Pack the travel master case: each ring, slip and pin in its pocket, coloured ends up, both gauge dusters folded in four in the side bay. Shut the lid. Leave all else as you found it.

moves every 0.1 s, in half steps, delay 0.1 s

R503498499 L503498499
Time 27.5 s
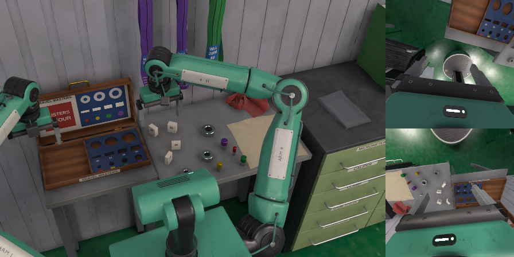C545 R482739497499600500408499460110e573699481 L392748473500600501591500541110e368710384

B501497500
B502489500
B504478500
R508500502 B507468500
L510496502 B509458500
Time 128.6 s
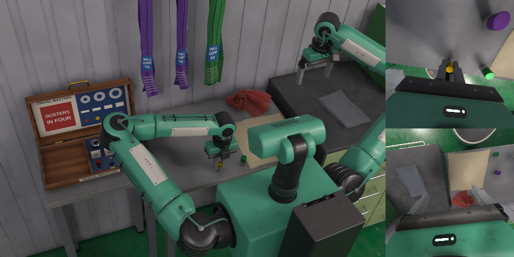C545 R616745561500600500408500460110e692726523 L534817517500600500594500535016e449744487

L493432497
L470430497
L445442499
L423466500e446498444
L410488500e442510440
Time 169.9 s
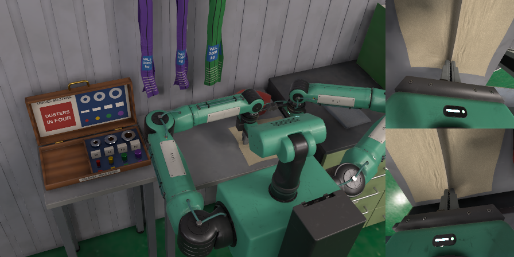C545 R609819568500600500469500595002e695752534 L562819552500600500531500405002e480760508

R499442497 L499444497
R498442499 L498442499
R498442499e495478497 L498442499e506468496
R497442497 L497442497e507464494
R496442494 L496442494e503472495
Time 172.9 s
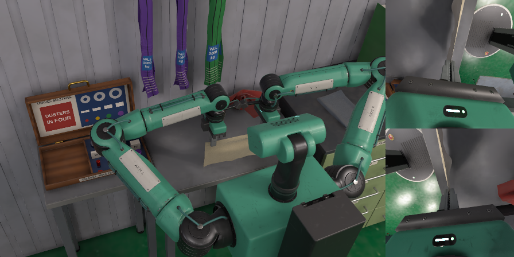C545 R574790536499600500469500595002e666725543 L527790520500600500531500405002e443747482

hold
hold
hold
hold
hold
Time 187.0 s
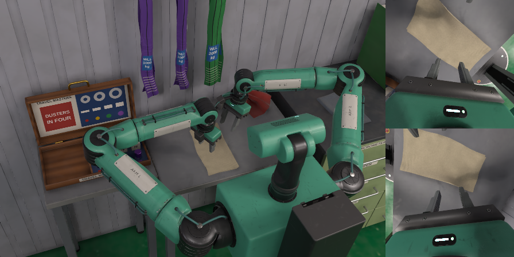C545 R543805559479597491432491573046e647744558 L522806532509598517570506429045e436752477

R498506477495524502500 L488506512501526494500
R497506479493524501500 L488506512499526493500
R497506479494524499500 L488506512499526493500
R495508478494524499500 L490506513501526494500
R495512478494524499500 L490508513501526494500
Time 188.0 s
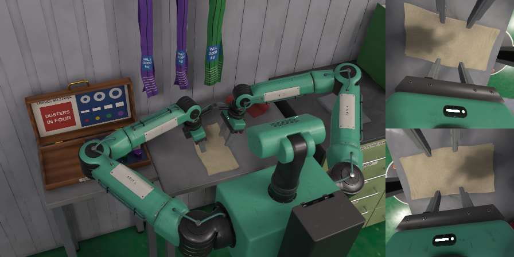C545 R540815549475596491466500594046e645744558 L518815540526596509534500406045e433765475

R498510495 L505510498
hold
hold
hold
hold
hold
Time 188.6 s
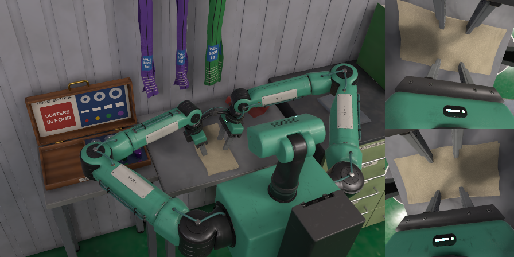C545 R539818548474596491466500594046e643745559 L519819540526596509534500406045e433767476

hold
R503498499 L503498499
hold
hold
R499498497500500500497
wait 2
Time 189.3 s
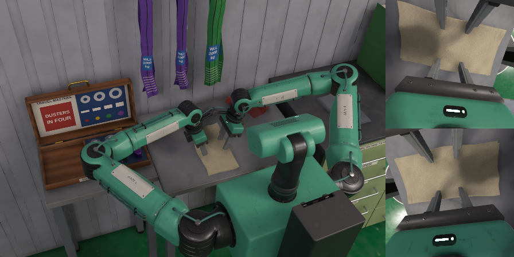C545 R539818548474596491466500594043e643745559 L519819540526596509534500406045e433767476

hold
R500502500 L502500501
R500508500 L504506502
R500512500500500500503 L505510503
R498512499 L504510502
R498508499 L503508499
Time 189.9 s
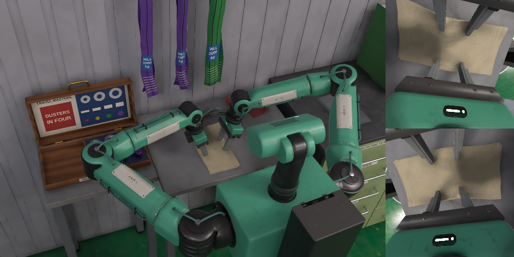C545 R538820549474596491466500594046e643746559 L520820541526596509534500406045e434768477

R499506497500500500497 L501506498
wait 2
L501504498
hold
R501504498
R501504498500500500503
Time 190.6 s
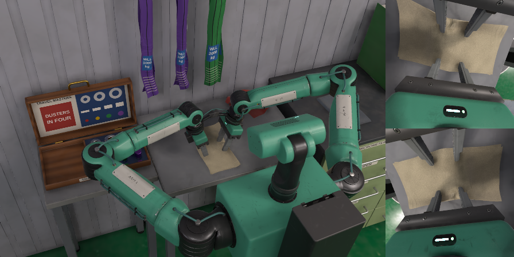C545 R538820549474596491466500594044e642747559 L520821541526596510534500406045e434768477

R501504498500500500490 L499502497500500500490
R501504498500500500490 L499502497500500500490
R501504498498500499490 L501504498500500500490
R501504498498500499490 L501504498500500500490
R501504498500500500490 L501504498500500500490
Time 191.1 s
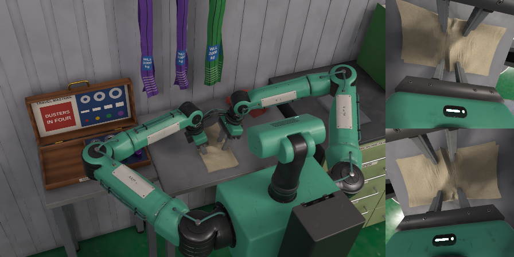C545 R538820549474596491466500594035e643747559 L520821541526596510534500406026e434768477

R503504499500500500490 L501502498499500502490
R503504499500500500490 L499502497499500502492
R503504499500500500491 L498504499500500500492
R501504498501500498492
L498504499500500500495
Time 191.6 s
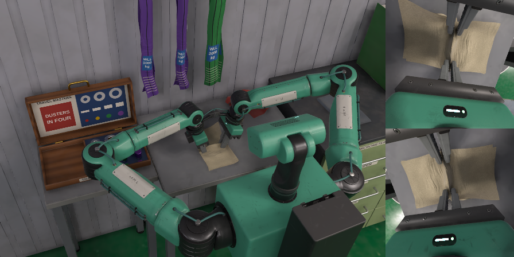C545 R538820549473596491466500594008e643747559 L520821541526596510534500406007e434768477

hold
hold
hold
hold
hold
hold
hold
hold
hold
L501504498
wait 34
L499502497
hold
R500500500 L501498498
R500496500 L499494497
R501490498500500500495 L498488499
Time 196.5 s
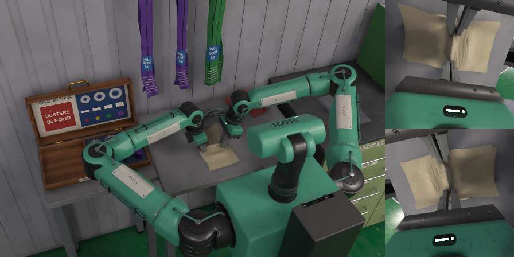C545 R538820549474596491466500594008e642747559 L520820541526596510533500406003e434768477

R501484498 L501482498
R501476498 L501476498
R501472498 L501472498
R501472498 L501472498
R501474498500500500490 L501474498
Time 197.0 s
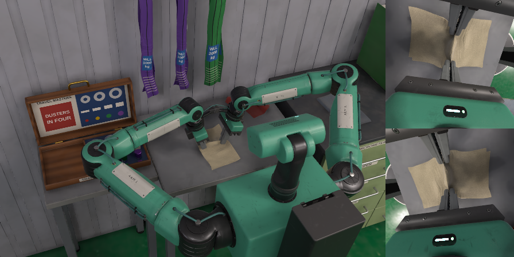C545 R538815549474596491466500594002e643745559 L520815541526596510533500406003e434766477

R501480498 L499478497
R501484498 L499484497
hold
L500498500
hold
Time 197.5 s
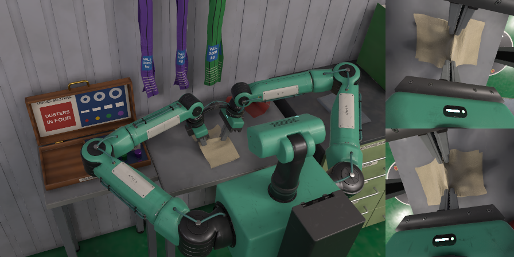C545 R538811549474596491466500594002e644743558 L520811541526596510533500406003e434764477

hold
hold
R501492498 L501492498
R501484498 L501484498
R501472498 L501472498
R501462498 L499460497
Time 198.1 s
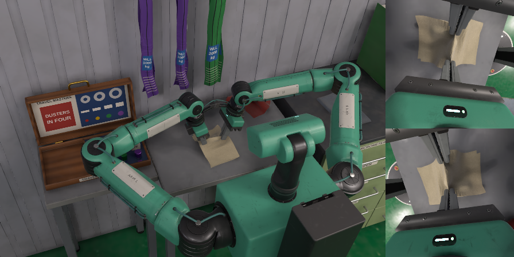C545 R538809549474596491466500594002e644743558 L520809541526596510533500406003e434763477

R501452498e499478493 L499452497e504472500
R501448498e500476491 L501448498
R501446498e500476491 L501446498
R500448500e499482493 L501446498
R500448500 L501446498
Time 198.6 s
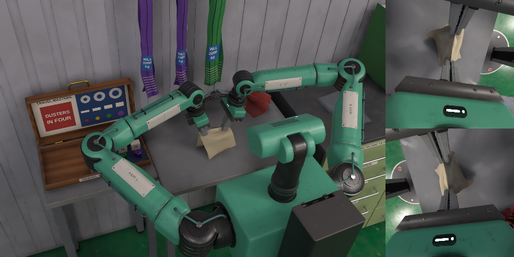C545 R538796549474596491466500594002e645737556 L520796541526596510534500406003e435757477

R499448497 L499448497
R501446498 L501448498
R501446498 L501448498
R500450500 L501450498
R498458499 L501454498
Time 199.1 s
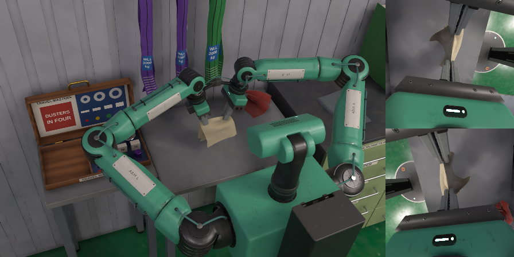C545 R538782549474596491466500594002e645732554 L520782541526596510533500406003e437750477

R501468498 L500468500e506482501
R501480498 L499482497
R501490498 L499490497
hold
hold
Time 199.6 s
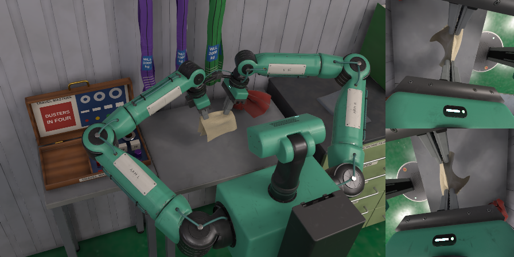C545 R538776549474596491466500594002e645730553 L520776541526596510533500406003e438746477

hold
hold
hold
hold
L501498498
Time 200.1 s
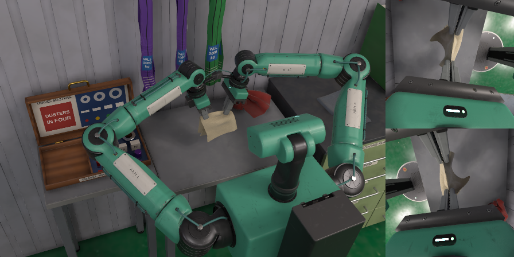C545 R538776549474596491466500594002e645730553 L520776541526596510533500406003e438746477

hold
hold
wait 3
B500504500
B500513500
B500525500
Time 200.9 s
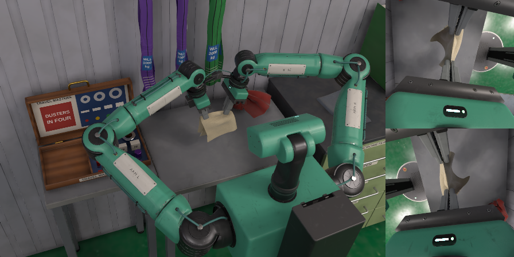C545 R538776549474596491466500594002e645730552 L520776541526596510533500406003e438746477

B500536500
B500546500
B500554500
B500559500
B500563500
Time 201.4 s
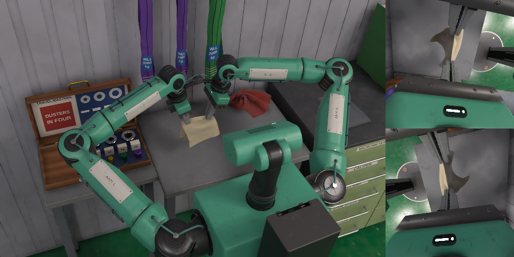C545 R519776540474596491466500594002e625729544 L501776533526596510533500406003e419746468

B500566500
R499498497 B500567500
B500566500
B500562500
B500557500
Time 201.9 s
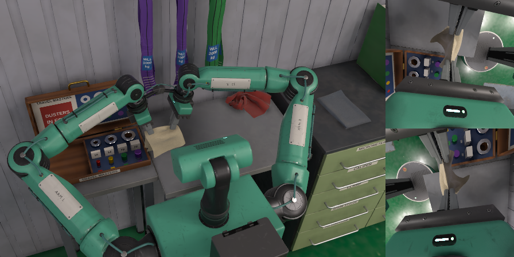C545 R486776526474596491466500594002e593730530 L468776519526596510533500406003e386746454

B500549500
B500540500
B500530500
B500520500
B500509500
